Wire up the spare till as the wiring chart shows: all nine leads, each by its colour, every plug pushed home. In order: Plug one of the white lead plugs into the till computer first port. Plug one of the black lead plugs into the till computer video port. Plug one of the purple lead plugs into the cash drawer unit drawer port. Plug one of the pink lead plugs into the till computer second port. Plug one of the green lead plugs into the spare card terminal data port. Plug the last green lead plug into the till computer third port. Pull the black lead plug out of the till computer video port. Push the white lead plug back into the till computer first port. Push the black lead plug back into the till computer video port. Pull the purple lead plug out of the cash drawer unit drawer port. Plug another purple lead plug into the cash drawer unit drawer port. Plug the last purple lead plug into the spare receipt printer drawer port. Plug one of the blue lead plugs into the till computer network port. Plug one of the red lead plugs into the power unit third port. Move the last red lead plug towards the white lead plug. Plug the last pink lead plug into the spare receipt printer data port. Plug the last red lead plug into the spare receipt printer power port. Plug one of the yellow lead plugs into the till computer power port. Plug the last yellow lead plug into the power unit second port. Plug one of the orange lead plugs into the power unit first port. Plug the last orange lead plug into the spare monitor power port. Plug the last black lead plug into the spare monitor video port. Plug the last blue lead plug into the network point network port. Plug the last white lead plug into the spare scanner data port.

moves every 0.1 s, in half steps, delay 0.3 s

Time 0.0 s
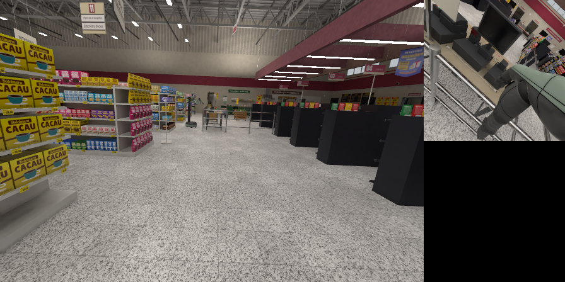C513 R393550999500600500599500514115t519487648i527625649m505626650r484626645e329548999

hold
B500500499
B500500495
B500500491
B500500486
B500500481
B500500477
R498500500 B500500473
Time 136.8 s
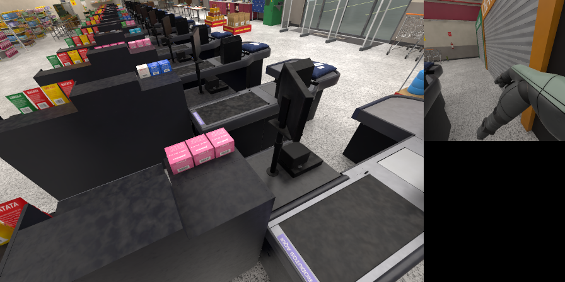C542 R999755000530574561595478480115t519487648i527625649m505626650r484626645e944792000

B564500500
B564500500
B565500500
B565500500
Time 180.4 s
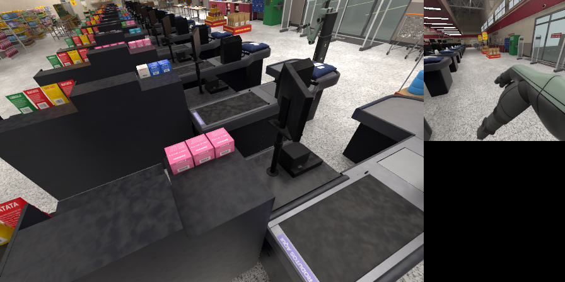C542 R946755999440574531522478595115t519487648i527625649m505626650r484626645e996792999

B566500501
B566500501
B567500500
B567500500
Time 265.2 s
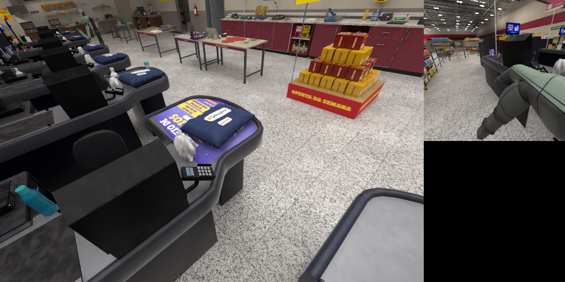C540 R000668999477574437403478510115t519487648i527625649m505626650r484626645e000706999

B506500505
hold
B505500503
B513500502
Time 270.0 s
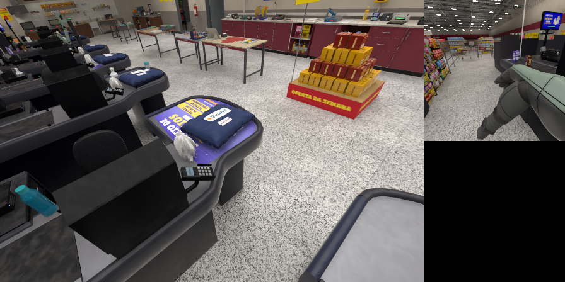C540 R000668999487574434403478495115t519487648i527625649m505626650r484626645e000706999

B564501512
B564501511
B563500511
B561500511
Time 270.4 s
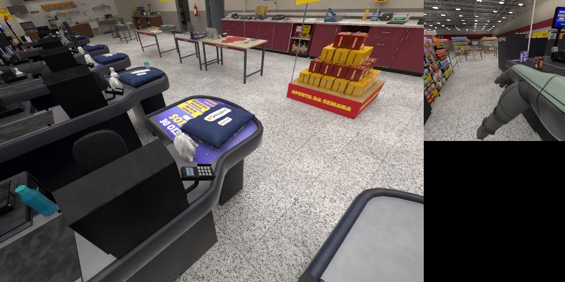C540 R000668999489574433403478491115t519487648i527625649m505626650r484626645e000706999

B559501513
B557501512
B555500509
B553500509
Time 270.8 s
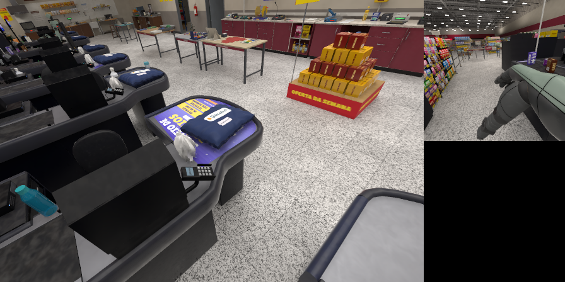C540 R000668999492574433403478487115t519487648i527625649m505626650r484626645e000706999

B550501511
B547501510
B544500507
B540500506
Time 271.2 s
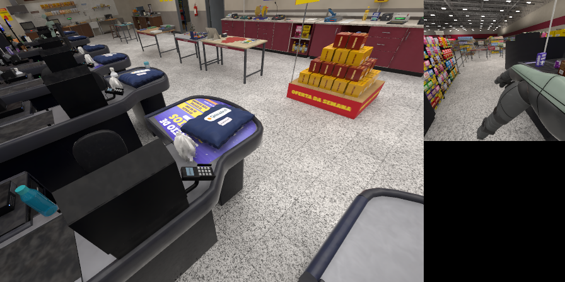C540 R000668999494574433404478484115t519487648i527625649m505626650r484626645e000706999

B536500508
B533500507
B529500506
B525500505
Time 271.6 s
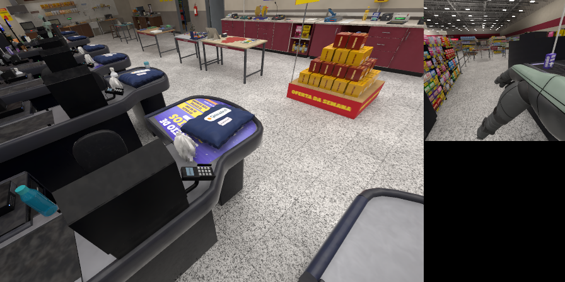C540 R000668999496574433404478482115t519487648i527625649m505626650r484626645e000706999

B521500504
B516500504
B511500503
B507500502
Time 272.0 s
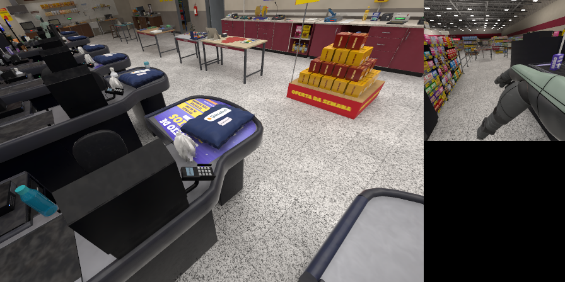C540 R000668999497574433405478480115t519487648i527625649m505626650r484626645e000706999

B504500501
B503500501
B504500500
B508500500
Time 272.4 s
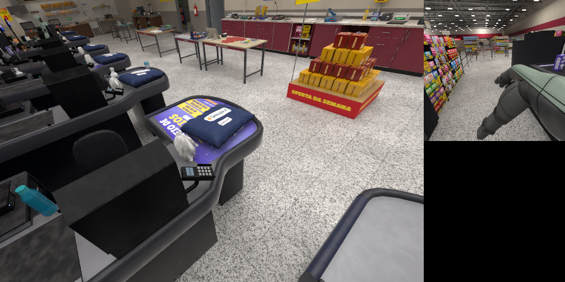C540 R000668999498574432405478479115t519487648i527625649m505626650r484626645e000706999

B513500500
B517500500
B520500500
B523500499
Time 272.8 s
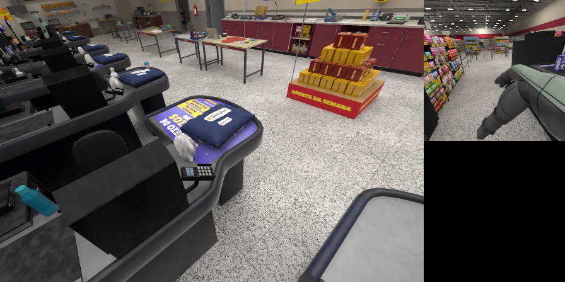C540 R000668999497574432405478479115t519487648i527625649m505626650r484626645e000706999

B527500499
B531500499
B534500499
B537500499
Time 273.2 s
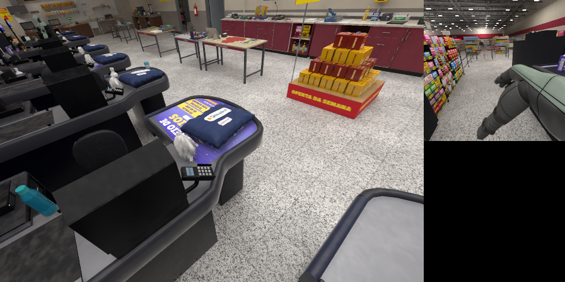C540 R000668999498574432405478479115t519487648i527625649m505626650r484626645e000706999

B540500500
B543500500
B546500500
B549500499
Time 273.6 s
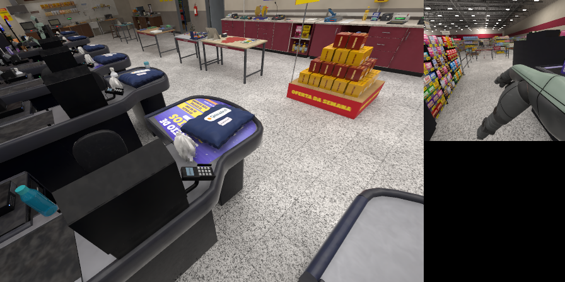C540 R000668999497574432405478479115t519487648i527625649m505626650r484626645e000706999

B552500499
B554500500
B556500500
B558500500
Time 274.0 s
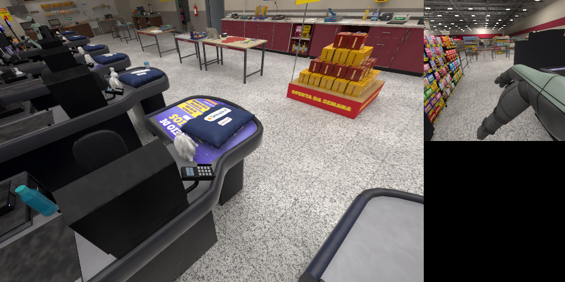C540 R000668999497574432405478479115t519487648i527625649m505626650r484626645e000706999

B559500499
B561500499
B563500499
B564500500
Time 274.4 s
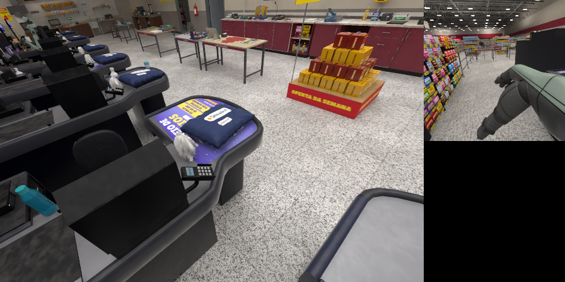C540 R000668999497574432405478479115t519487648i527625649m505626650r484626645e000706999

B564500500
B565500500
B566500499
B566500499
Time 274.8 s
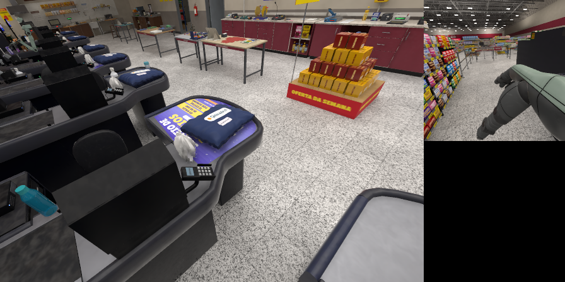C540 R000668999497574432405478480115t519487648i527625649m505626650r484626645e000706999

B566500499
B566500500
B566500500
B566500499
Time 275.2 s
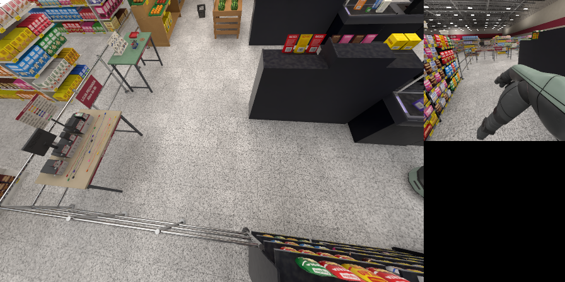C564 R999890318450574455419478554115t519487648i527625649m505626650r484626645e999927333

B565500499
B563500500
B562500500
B560500499
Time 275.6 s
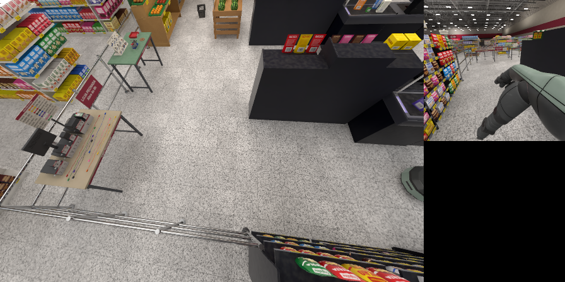C564 R999890317450574455419478554115t519487648i527625649m505626650r484626645e999927332

B559500499
B557500500
B555500500
B553500499
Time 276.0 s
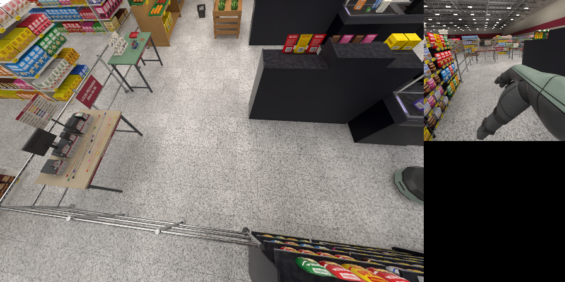C564 R999890316450574455419478554115t519487648i527625649m505626650r484626645e999927331

B551500499
B548500500
B545500500
B542500500
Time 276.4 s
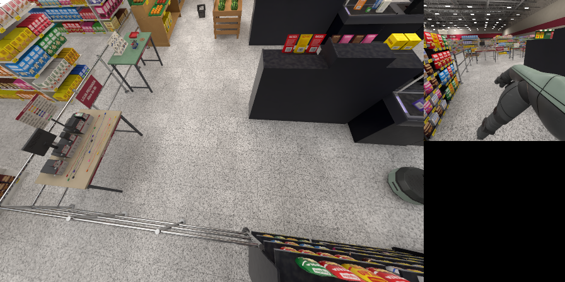C564 R999890315450574455419478554115t519487648i527625649m505626650r484626645e999927330

B539500500
B537500499
B534500499
B530500500
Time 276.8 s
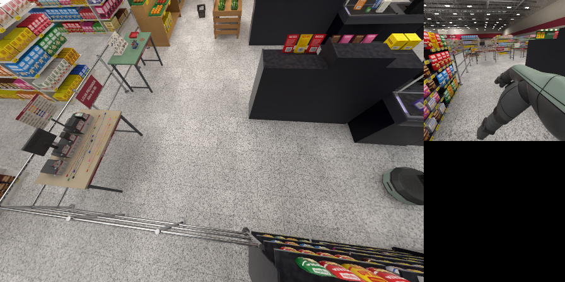C564 R999890314450574455419478554115t519487648i527625649m505626650r484626645e999927329

B526500500
B522500500
B519500500
B515500500
